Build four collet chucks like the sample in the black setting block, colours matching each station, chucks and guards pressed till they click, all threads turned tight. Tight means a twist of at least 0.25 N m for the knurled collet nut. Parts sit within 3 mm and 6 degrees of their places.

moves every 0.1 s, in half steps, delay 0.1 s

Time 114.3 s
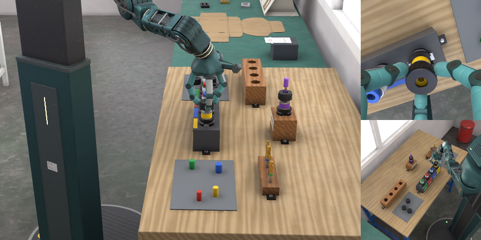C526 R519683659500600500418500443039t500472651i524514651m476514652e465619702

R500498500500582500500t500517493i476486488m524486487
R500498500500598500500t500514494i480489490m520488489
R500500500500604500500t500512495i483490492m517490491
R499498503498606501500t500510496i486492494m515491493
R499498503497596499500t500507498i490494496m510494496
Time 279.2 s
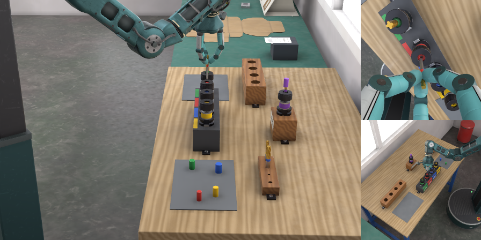C526 R520663699500600500542500409000t500493651i509505652m493504652e475633653

Rm516492490
R500506500m516492490
R499510498m516492490
R499512498m516493490
R499510498t500510495m516493490
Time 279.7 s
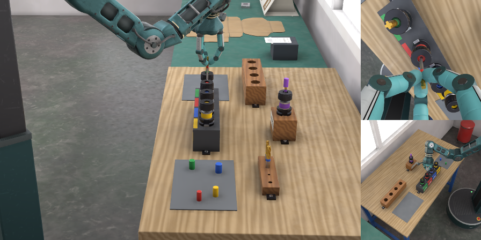C526 R520665699500600500542500409000t500493651i509505652m493504652e475633653

R500510500m516493490
R500512500i484491489m516493489
R500512500m516493489
R500512500m516493490
R500510500m516493490
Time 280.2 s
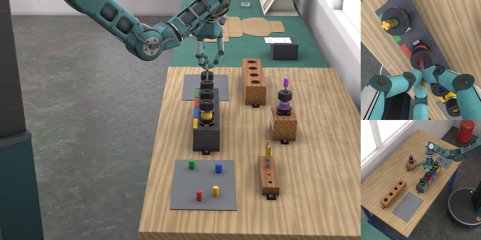C526 R520668699500600500542500409000t500493652i509505652m493504652e474634653

R499510498m516493490
R500510500m516493490
R500512500m516493490
R500512500m516493490
R500512500m516493490
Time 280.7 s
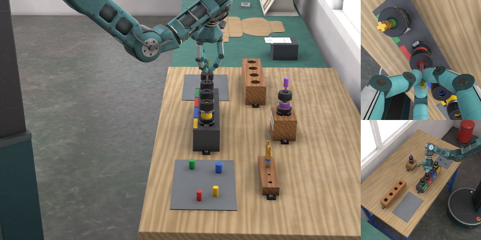C526 R520671698500600500542500409000t500493652i509505652m493504652e473635652

R500510500m516493490
R500510500m516493490
R500512500m516493490
R500512500m516493490
R500512500m516493490
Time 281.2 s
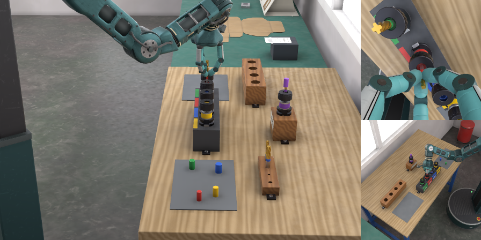C526 R520674699500600500542500409000t500493652i509505652m493504652e473636652

R500510500m516493490
R500508500m516493490
Rm516494490
Rt501510494m516494491
Rm516494491
Rt501509495i485492491m515494492
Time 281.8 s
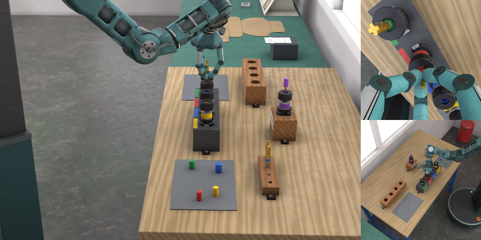C526 R520676699500600500542500409000t500494652i509505651m493504652e472636652

R500502500500494500500t500504498i493496496m507497496
R500502500500488500500t500499500i501500500m500500499
R500502500500484500500t500499500m499500500
R500502500500482500500t500498500i501501500m499501500
R500502500501482502500t500498500i501501500m498501500
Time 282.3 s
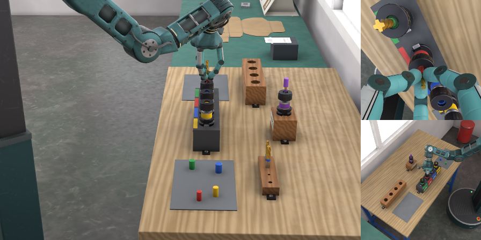C526 R520676699501600500550500413004t500492652i511506652m492505652e473635652

R500504500501482502500t500496500i503502500m497502500
R502506499500482500500t500489500i509505500m491505500
R500506500500484500500t500484500i513507500m487508500
R501506502500484500500t500482500i516509500m484509500
R501506502498482501500t500486501m487508501
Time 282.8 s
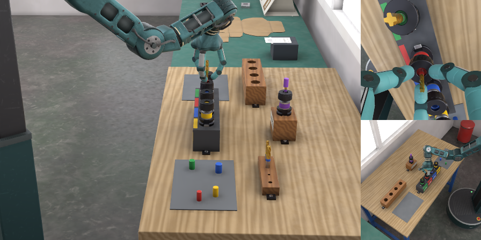C526 R520677699500600500564500423028t500478652i521512652m482510652e475633653

R500506500498482501500i506504501
R500506500500484500500
R500514500500488500500t500499500
R500522500
R500522500
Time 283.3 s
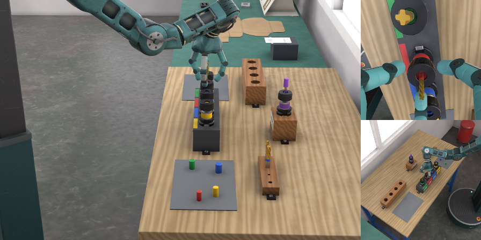C526 R520680699500600500574500433050t500467653i529517653m471516653e477631654

R500516500t500502500i498499500m502499500
R500510500t500506500i495497500m505497500
hold
R500502500t500505500i495497500m505497500
Rt500504499i494497498m506497498
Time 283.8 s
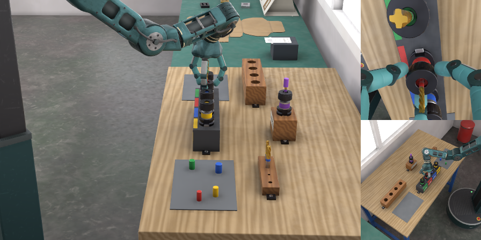C526 R520683699500600500574500432041t500473653i525515653m475515653e476631654

Rt500510496i487492494m514492494
Rt500510495i486492493m515491493
R500500500t500509496i488493494m513492494
R500500500500520500500i487493494m514492493
R500498500501550497500t500511496i484491493m516490492
R500498500501566497500t500513495i482490492m519489491
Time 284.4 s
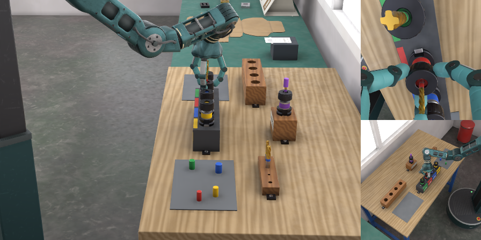C526 R520684699500600499566500425037t500474652i524514652m476514652e476632654

R500498500500570500500i482489491
R500498500500570500500
R499498498502570499500
R499498498502570499500
R499498498499570498500t500514494i480489490m521488490
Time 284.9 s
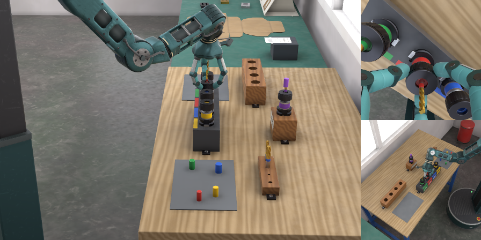C526 R520684699500600500506500400037t500475652i524514652m476514652e467641649

R497498499499572498500t500516492i477487488m523487488
R498498501501572497500t500519491i475486486m525486486
R500498500502572499500
R500498500500570500500t500518492i476486488m522487488
R500500500500476500500t500509497i489493496m510494496
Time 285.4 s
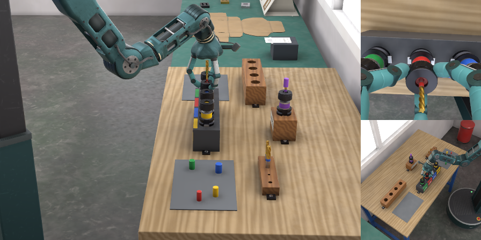C526 R520684698500600500444500417036t500474652i523513652m477513652e459646648

Rt500499500i501500500m500500501
R498500501500480500500i501501500m499500500
Rt500498500i502501500m499500500
Rt500498500i501501500m499501500
Rt500499500
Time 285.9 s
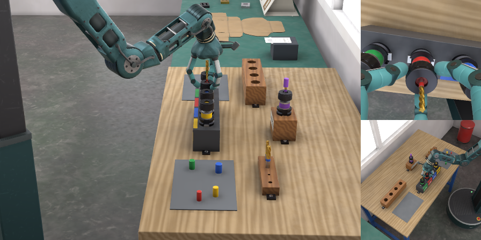C526 R520683699500600500459500409042t500471652i526515652m475514652e460645648

Rt500496500i503502500m496502500
Rt500496500i504502500m496502500
Rm496502500
Rt500498500i501501500
hold
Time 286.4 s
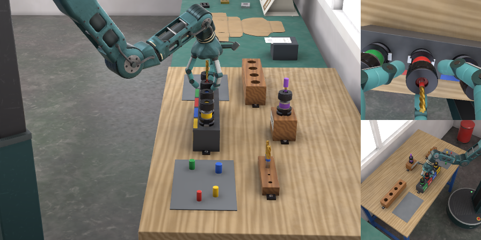C526 R520684699500600500459500409051t500467652i530517652m471517652e460646648

R500490500
R502472499
R505456493m501499500
R508452477500502500500t500505499i492495498m508495498
R518458458500504500500t500501500i499499500m501499500
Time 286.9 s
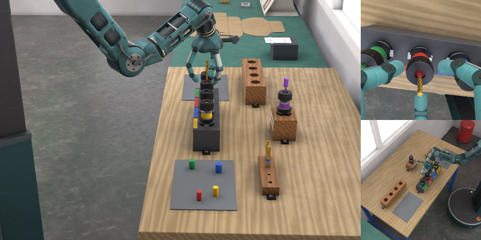C526 R521677698500600500459500409051t500466652i530517652m471517652e462645649

R530474433500506500500t500504499i494497498m506497498
R537492413500506500500t500500501i502501501m498501501
R537508406499506503500m498501501
R541516404498508501500t500499501
R542520406500508500500
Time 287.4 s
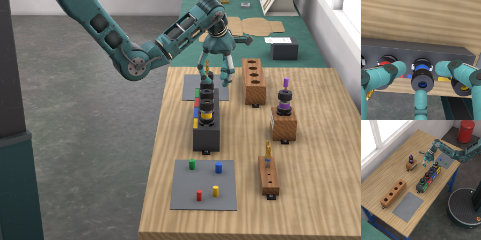C526 R530673677500600500454500411046t500469652i527516652m474515652e466644641

R540522407500506500500
R538522408498506501500
R540522407499508498500
R540522407499508498500
R540522407500508500500
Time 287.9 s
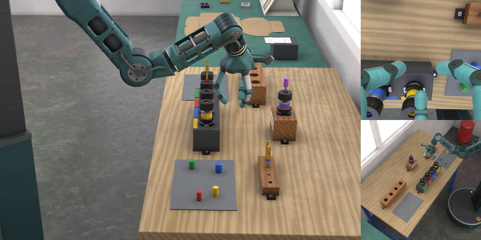C526 R541679652500600500448500415047t500469652i528516652m473516653e469644630

R540522407500506500500
R540522407499506498500
R540522407499508498500
R539522410500508500500
R535520414498506501500
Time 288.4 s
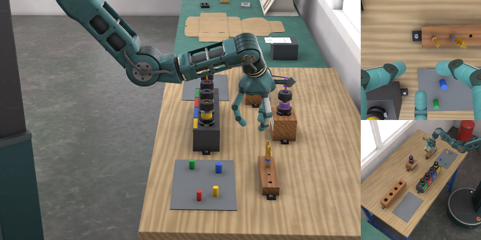C526 R552686626500600500442500419047t500469652i528516652m473516653e476639619

R529516429499506498500
R523512446499504498500
R514508467
R507502487
R501500497
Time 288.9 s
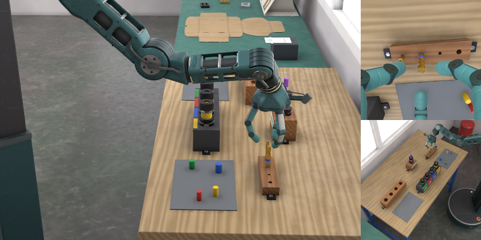C526 R558689611500600500439500421047t500469652i528516652m473516653e483632611

hold
hold
R500506500t500505500i496497500m505497500
R501512502t500511500i491495500m510495500
R501516502t500502499i497498499m503498499
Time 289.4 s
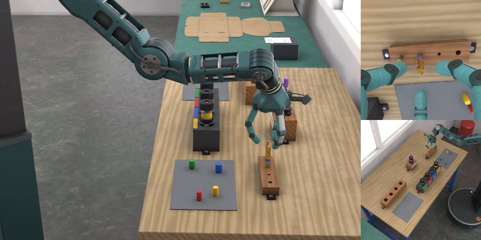C526 R558690611500600500439500421042t500471653i526515653m475514653e483632611

R498520501t500506498i491495497m509495497
R498522501t500504500i497498500m503498500
R500522500t500503501
R500520500t500502501i499499501
R500522500t500503499i496498498m504497498
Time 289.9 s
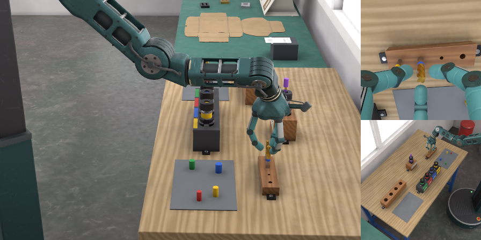C526 R558696611500600500439500421026t500479652i519511652m482510652e483632611

R500520500t500502500i499499500m502499500
R500518500t500504500i497498500m504498500
R500512500i498499501
Rt500504500i497498500m504498500
Rt500504500i497498500m504498500
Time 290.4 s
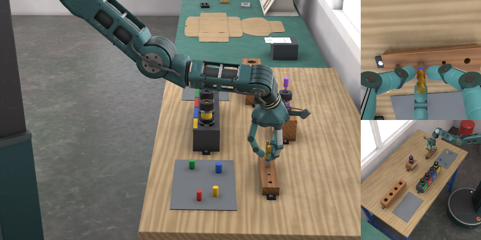C526 R558700611500600500439500421017t500483652i515509652m486508652e484631610

Rt500504500i497498500m504498500
Rt500504500i497498500m504498500
Rt500504500i497498500m504498500
Rt500501499i499499499m502499499
Rt500505497i493496496m508495495
R500498500t500510494i487492492m514492491
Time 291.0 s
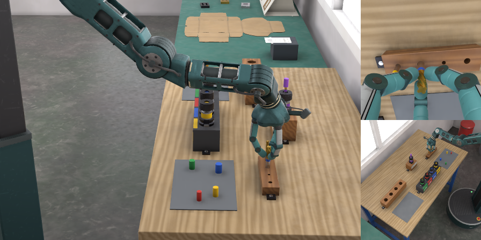C526 R558700611500600500439500421009t500487653i512507653m490506653e484631610

R500480500t500513493i484491490m516491489
R498458501t500512494i485491491m515491490
R497432506500494500500
R492416514500488500500
R483410532500482500500
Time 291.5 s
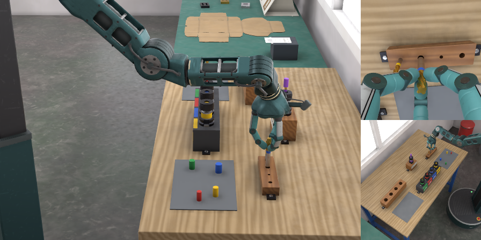C526 R558692612500600500440500420007t500489652i511506651m491505652e483632611

R472416549501476502500
R463432569501474502500
R455448580501476502500
R451462589499476503500
R448472593499474503500
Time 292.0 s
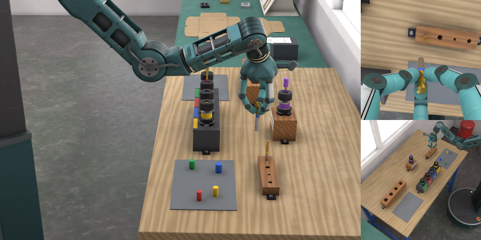C526 R550672626501600500458500409007t500489652i511506651m491505652e480636617

R446478593501474502500
R446480593501474502500
R448478593501474502500
R448478593501476502500
R448478593501476502500
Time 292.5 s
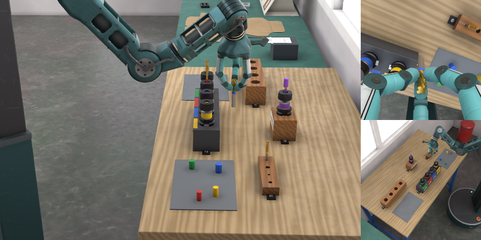C526 R535665651500600499481500402007t500489652i511506651m491505652e475640628

R449480590501476502500
R451488584500476500500
R457496576500480500500
R468508554501484502500
R482516533503488501500
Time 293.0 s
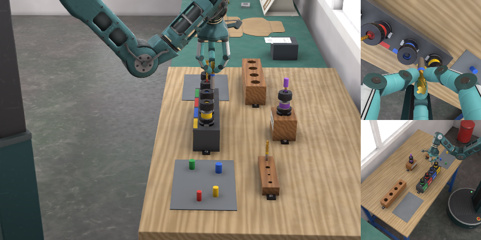C526 R522661674501600499503499400007t500489652i511506651m491505652e471641640

R492512514
R499504503
hold
hold
R500500500
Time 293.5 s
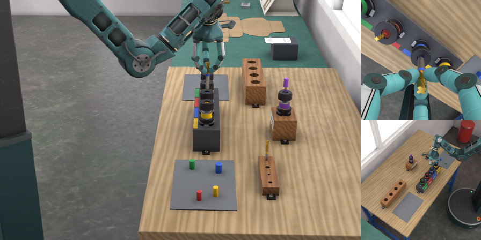C526 R519663679500600500508500400007t500489652i511506651m491505652e469642641

R500504500
R499508498
R499512498
R500512500
R500510500
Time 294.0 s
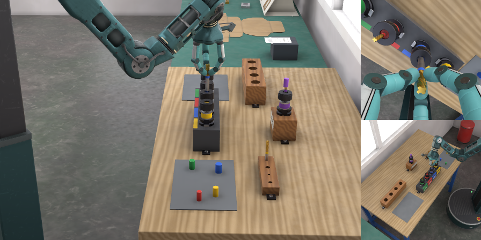C526 R519665678500600500508500400007t500489652i511506651m491505652e469643641

R500510500
R500510500
R500510500
R499512498
R499512498
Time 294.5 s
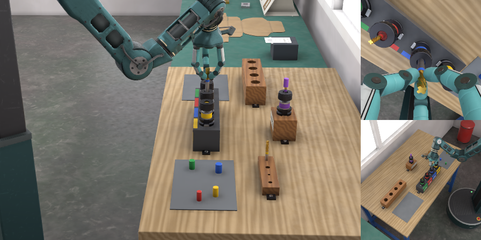C526 R519668679500600500508500400007t500489652i511506651m491505652e467644640

R500510500
R500510500
R498512501
R500512500i486490491m514492491
R500510500i486490491
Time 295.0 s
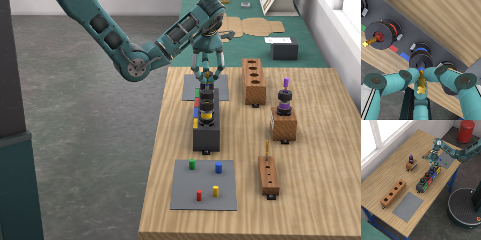C526 R519672678500600500508500400007t500489652i511506651m491505652e466645640

R500510500i486490491
R500510500i486490491
R500510500i486490491
R500510500i486490491
R500510500i486490491
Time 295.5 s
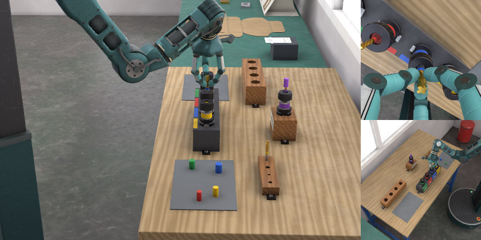C526 R519675678500600500508500400007t500489652i511506651m491505652e465645640

R500508500i486490491
Ri486490491
Ri486490491
Ri486490491
R500502500498498501500t500509495i489492493m511493493
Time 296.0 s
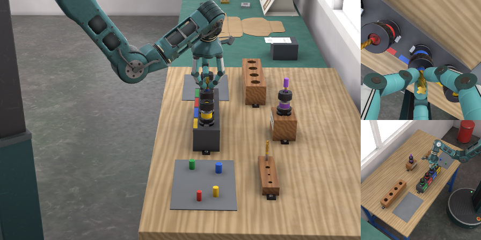C526 R519676678500600500508500400007t500489652i511506651m491505652e465646639

R500502500498490501500t500504499i496497498m504497498
R500502500500482500500t500499500i501500500m499500500
R500502500500478500500t500499500
R500502500500476500500t500498500i501501500m499501500
R501504502500474500500t500498500i502501500m498501500
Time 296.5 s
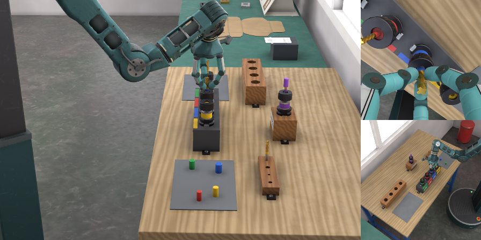C526 R519676678500600500521500402010t500487652i513507652m490506652e466645640

R502506499501476502500t500495500i504503500m495503500
R502508499501476502500t500489500i510506500m489506500
R500508500500478500500t500485500i514508500m485508500
R501508502500484500500t500486500i512507500m486508500
R500508500500490500500
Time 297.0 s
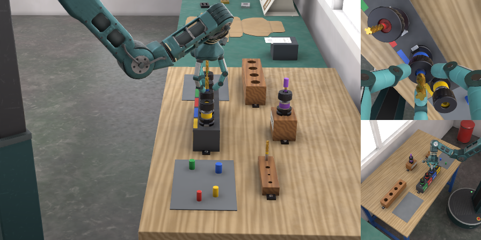C526 R519678678500600500542500409037t500473652i524514652m478513652e469643641

R500516500500490500500
R500522500500488500500
R500522500500490500500
R500516500500494500500t500501500i499500500m501499500
Rt500504500i497498500m503498500
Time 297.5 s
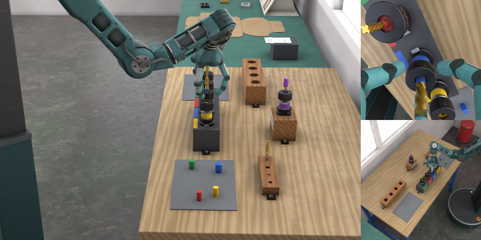C526 R519683678500600500550500414050t500467652i529517652m471517652e469642641

R500504500
Rt500504501i497498501m503498501
Rt500504501i497498501m503498501
Rt500501500i497498500m504498500
Rt500504498i496498498m505497498
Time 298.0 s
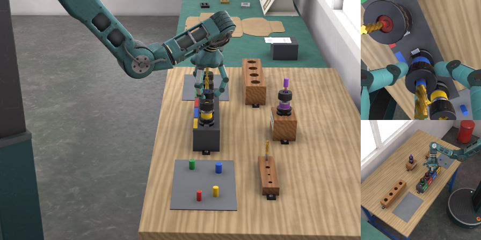C526 R519683679500600500551500414041t500472653i525514653m475514653e469643641

R500500500t500512495i486492494m515492493
Rt500520492i478487489m522487488
R500498500500510500500t500522490i475485486m525485486
R500498500500536500500
R500498500499556498500t500520491i476486487m524486487
R500498500499564498500i477486487m523486487
R500498500500564500500t500519491
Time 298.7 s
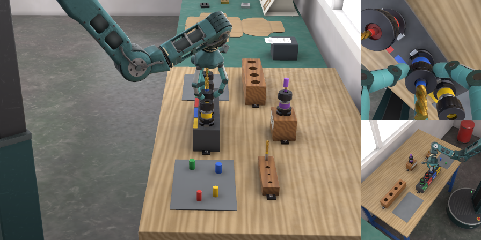C526 R519684679500600500529500404036t500474652i523513652m477513652e466645639

R500498500500562500500
R500498500499562498500
R500498500499564498500
R500498500501564497500
R500498500501564497500
